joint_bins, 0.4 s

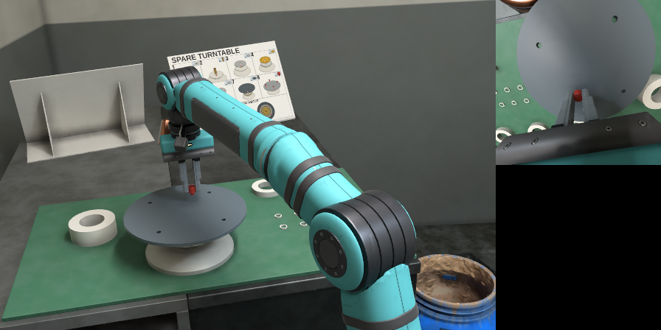R joints -11 16 68 0 96 20, 793 146 155, 0 0 -100, 15 99 0, 15. Camera -316 416 701, 86 -31 -41, -37 -93 -5

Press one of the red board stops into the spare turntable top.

114 147 100 128 136 142 0
